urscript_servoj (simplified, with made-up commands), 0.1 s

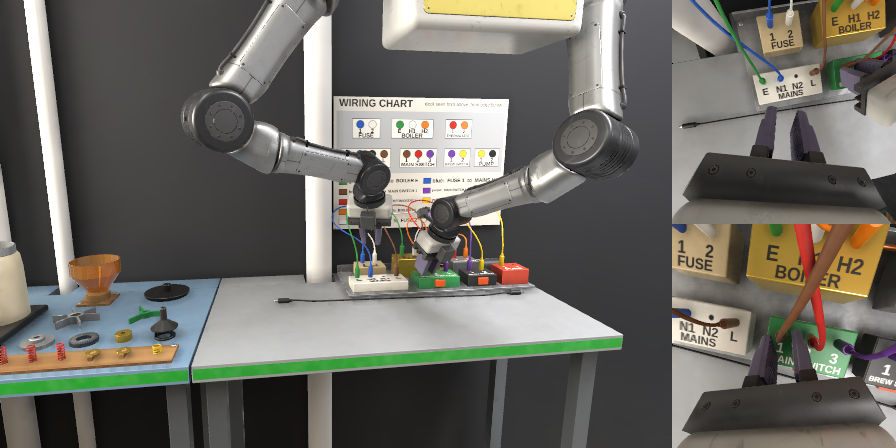R joints -29 -7 -24 91 -22 -40 8, 225 -15 61, 44 16 -88, 33 -94 0, 21. L joints -14 40 -62 120 -19 -60 56, 179 140 156, 44 -17 -88, -35 -94 0, 21. Torso joints 665. Base. Camera -770 379 368, 97 -16 -19, -16 -99 0
right: servoj([-0.4976, -0.1278, -0.4102, 1.5894, -0.3918, -0.6964, 0.1404])
right: rq_move(199)
left: servoj([-0.2438, 0.7065, -1.0764, 2.0998, -0.3231, -1.0511, 0.9698])
left: rq_move(199)
set_torso([0.665])
set_base([0.000, 0.000, 0.0000])

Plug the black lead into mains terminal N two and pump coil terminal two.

right: servoj([-0.5720, -0.1040, -0.4184, 1.6697, -0.3970, -0.6999, 0.1364])
left: servoj([-0.2446, 0.7061, -1.0767, 2.0990, -0.3241, -1.0506, 0.9704])
set_base([0.000, 0.000, -0.0001])
